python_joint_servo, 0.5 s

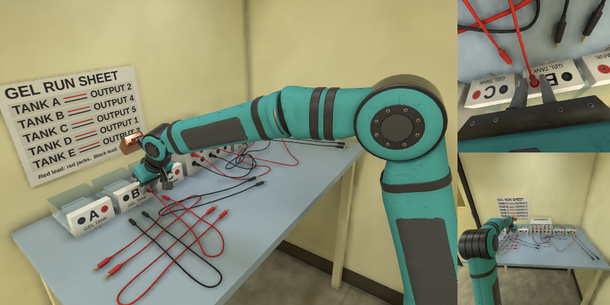R joints 2 12 95 -9 39 15, 894 -56 54, 55 -12 -83, 21 98 0, 25. Camera 259 506 505, 46 -80 -40, -88 -47 -7
arm.servo_j([0.042, 0.213, 1.658, -0.152, 0.679, 0.259])
arm.gripper.move(0.025)

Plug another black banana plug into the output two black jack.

arm.servo_j([-0.063, 0.164, 1.656, -0.228, 0.808, 0.442])
